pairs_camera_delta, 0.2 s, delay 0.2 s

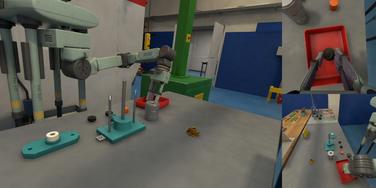R 64 24 815, -30 95 0, -73 -23 64, 32. Base. Camera 273, 7 -96 -27

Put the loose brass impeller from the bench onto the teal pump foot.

position x=+1 y=-10 z=-3 rotation rx=+0.0 ry=+0.0 rz=-0.1 grip=-1 | base forward=+0 left=+0 turn_left=+0.0
